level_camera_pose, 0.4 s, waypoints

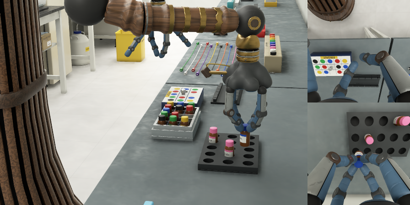R 241 495 1315, 0 100 0, 84 0 54, 17, tips 0 -19 178, 18 0 178, 0 18 178, -18 0 178. L 13 451 2036, 1 100 0, -53 0 85, 12, tips 0 16 179, 146 0 158, 0 -16 179, -146 0 158. Camera 625, -1 31 95, 100 2 0
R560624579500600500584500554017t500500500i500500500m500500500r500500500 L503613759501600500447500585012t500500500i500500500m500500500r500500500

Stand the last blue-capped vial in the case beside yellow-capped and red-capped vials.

R551614597500600500584500554003t500511494i484501491m500484491r516500491
